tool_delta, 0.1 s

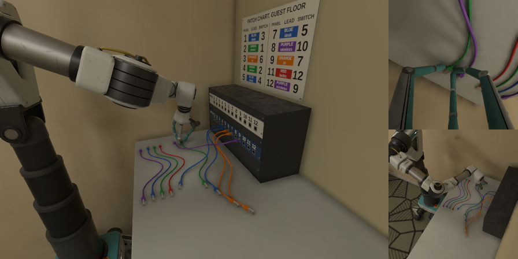R -103 426 854, -21 91 35, -91 -6 -40, 15, tips 0 -29 199, 6 3 199, -6 3 200. Base. Camera 1262, -3 40 92, 100 6 0

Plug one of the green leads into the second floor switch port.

R502500504500500500499t500500500i500500500m501500500 B500500500
